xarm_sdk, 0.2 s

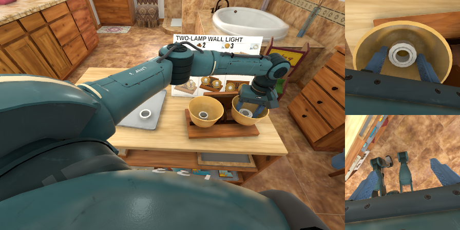R 340 -181 283, 0 0 -100, 0 -100 0, 110. L 578 40 87, 1 0 -100, -38 92 0, 62. Base. Head 38 49. Camera 91 48 510, 52 40 -75, 61 -79 0
right.set_servo_cartesian([339.8, -180.6, 283.3, -180.0, 0.0, 0.0])
right.set_gripper_position(850)
left.set_servo_cartesian([577.6, 39.6, 87.1, -179.9, 0.5, -157.6])
left.set_gripper_position(479)
base.move(0.0, 0.0, 0.0)
head.move(37.6, 48.9)

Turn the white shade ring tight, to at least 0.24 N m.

right.set_servo_cartesian([339.9, -180.4, 283.5, -180.0, 0.0, 0.0])
left.set_servo_cartesian([577.7, 39.6, 87.1, -179.9, 0.0, -129.1])
base.move(-0.1, 0.1, 0.0)
